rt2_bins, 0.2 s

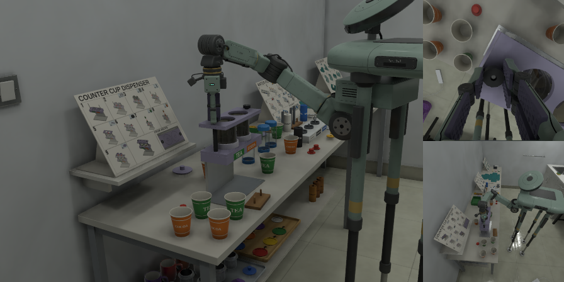R 509 410 327, 0 1 -100, 69 -72 0, 27. Base. Camera -552 1386 682, 71 -64 -29, -68 -73 -4

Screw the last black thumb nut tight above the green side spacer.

0 128 128 128 129 127 48 233 128 128 128
